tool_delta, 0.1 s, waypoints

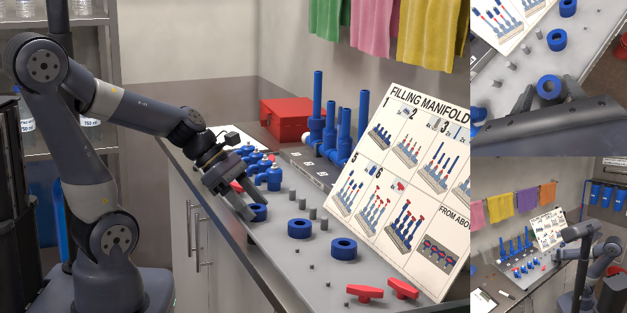R 38 514 1216, 65 71 -27, -38 0 -93, 63. Base. Camera 580, 0 31 95, 100 1 0

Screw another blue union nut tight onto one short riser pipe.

R500499500 B500500500
